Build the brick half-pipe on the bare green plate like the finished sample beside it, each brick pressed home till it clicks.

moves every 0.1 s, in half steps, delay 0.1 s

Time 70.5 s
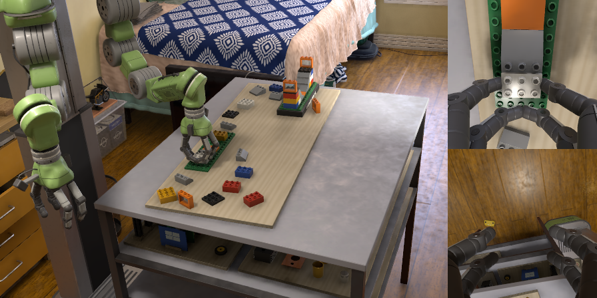C529 R393685523500600500419500559066t518459646i518541646m482541646r482459646e373647594 L465720641500600500594500465040t518527645i518470646m482495639r482505639e421678701

L496520505499500503500
L496520505
L497526507
L495528508500500504500
L495528508
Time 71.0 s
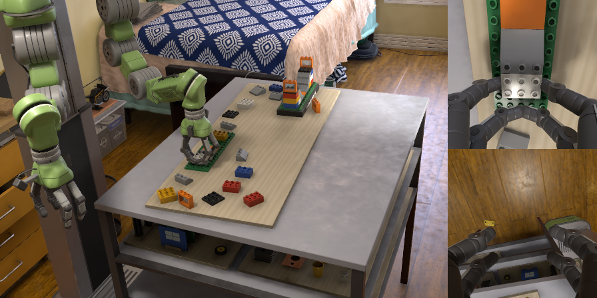C529 R392685523500600500419500559066t518459646i518541646m482541646r482459646e373647594 L465721641500600500594500465040t518526645i518470646m482495639r482505639e421679701

hold
hold
L496520505499500503500t500480494i500530491m500513493r500486493
L496510505t500501500i500501500m500501500r500499500
L498506504498500501500i500500501m500499500r500501500
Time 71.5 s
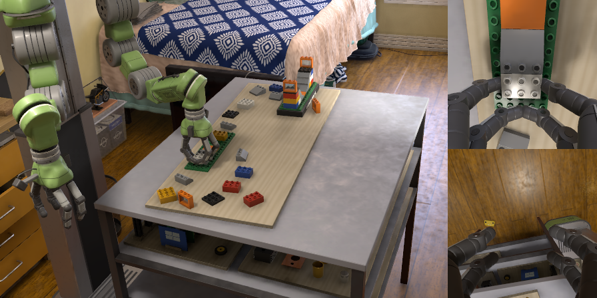C529 R393685523500600500419500559066t518459646i518541646m482541646r482459646e373647594 L465721641500600500594500465042t518527645i518470646m482495640r482506640e421678701

L498502504t500501500i500499500m500499500r500501500
L497500502t500501500i500499500m500499499r500501499
L498496501t500502500i500499500m500498500r500502500
L506476498499500498500t500510500i500492500m500484503r500516503
L516458492t500517501i500485500m500471506r500528506
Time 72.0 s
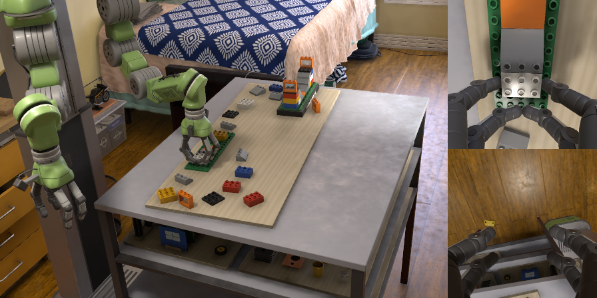C529 R393685523500600500419500559066t518459646i518541646m482541646r482459646e373647594 L465719640500600500594500465050t518532645i518466646m482490641r482510641e421678700

L542458473i500485500m500469506r500531505
L569470456500502500500t500508501i500492500m500477503r500523503
L590486441t500500501i500499500m500487501
L601496436t500498500i500503500r500506500
L595500440r500503500
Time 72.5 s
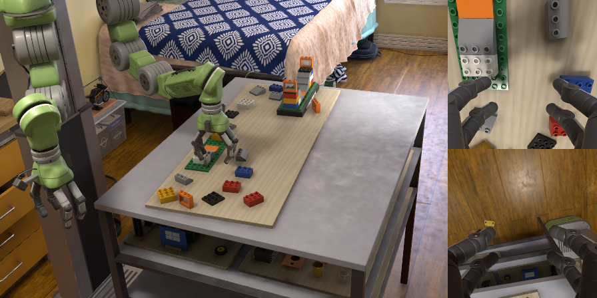C529 R393685523500600500419500559066t518459646i518541646m482541646r482459646e373647594 L484713627499600501593501465075t518544647i518454646m482458646r482542646e436668685

L579500450499502498500
L552508467
L532514482i500501500
L514512496
hold
